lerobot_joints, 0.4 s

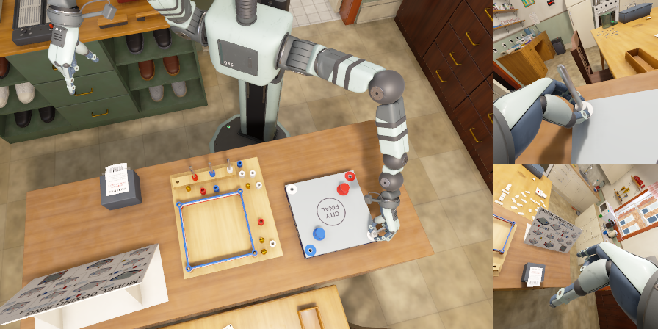R joints 156 0 18 35 75 -74 -65, 519 -216 534, 0 0 -100, 100 0 0, 61, tips 13 -11 103, 13 89 104, 5 36 63, -8 34 55. L joints 143 55 -34 84 -16 4 7, 466 633 52, 42 -25 -87, -52 -85 -1, 15, tips 13 -25 104, 20 -52 106, 6 -53 105, -8 -36 47. Torso joints 756. Base. Camera 829 333 1137, -37 -16 -92, -38 92 -1
{"right_j1.pos": 156.4, "right_j2.pos": -0.4, "right_j3.pos": 18.2, "right_j4.pos": 35.0, "right_j5.pos": 74.7, "right_j6.pos": -73.8, "right_j7.pos": -64.6, "right_grip.pos": 75, "right_thumb_x.pos": 12.7, "right_thumb_y.pos": -10.6, "right_thumb_z.pos": 103.2, "right_index_x.pos": 13.1, "right_index_y.pos": 88.9, "right_index_z.pos": 103.9, "right_middle_x.pos": 5.2, "right_middle_y.pos": 36.3, "right_middle_z.pos": 62.6, "right_ring_x.pos": -8.4, "right_ring_y.pos": 33.7, "right_ring_z.pos": 55.4, "left_j1.pos": 143.0, "left_j2.pos": 55.5, "left_j3.pos": -34.1, "left_j4.pos": 83.6, "left_j5.pos": -15.6, "left_j6.pos": 3.8, "left_j7.pos": 7.4, "left_grip.pos": 19, "left_thumb_x.pos": 13.4, "left_thumb_y.pos": -24.6, "left_thumb_z.pos": 104.2, "left_index_x.pos": 19.8, "left_index_y.pos": -52.1, "left_index_z.pos": 105.5, "left_middle_x.pos": 5.6, "left_middle_y.pos": -52.6, "left_middle_z.pos": 104.8, "left_ring_x.pos": -8.3, "left_ring_y.pos": -36.4, "left_ring_z.pos": 47.1, "t1.pos": 755.9, "forward.pos": 0.0, "left.pos": 0.0, "turn_left.pos": 0.0}

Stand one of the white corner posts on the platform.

{"right_j1.pos": 156.5, "right_j2.pos": -0.4, "right_j3.pos": 18.2, "right_j4.pos": 35.0, "right_j5.pos": 74.7, "right_j6.pos": -73.8, "right_j7.pos": -64.6, "right_grip.pos": 76, "right_thumb_x.pos": 12.5, "right_thumb_y.pos": -10.3, "right_thumb_z.pos": 103.3, "right_index_x.pos": 13.4, "right_index_y.pos": 89.0, "right_index_z.pos": 104.3, "right_middle_x.pos": 5.4, "right_middle_y.pos": 36.9, "right_middle_z.pos": 63.3, "right_ring_x.pos": -8.4, "right_ring_y.pos": 33.3, "right_ring_z.pos": 55.9, "left_j1.pos": 143.3, "left_j2.pos": 55.4, "left_j3.pos": -34.4, "left_j4.pos": 83.9, "left_j5.pos": -15.6, "left_j6.pos": 3.8, "left_j7.pos": 7.4, "left_grip.pos": 23, "left_thumb_x.pos": 13.4, "left_thumb_y.pos": -21.9, "left_thumb_z.pos": 104.3, "left_index_x.pos": 19.4, "left_index_y.pos": -55.0, "left_index_z.pos": 105.8, "left_middle_x.pos": 5.5, "left_middle_y.pos": -55.4, "left_middle_z.pos": 105.0, "left_ring_x.pos": -8.2, "left_ring_y.pos": -36.5, "left_ring_z.pos": 47.2, "t1.pos": 755.8, "forward.pos": -0.3, "left.pos": 0.1, "turn_left.pos": 0.0}
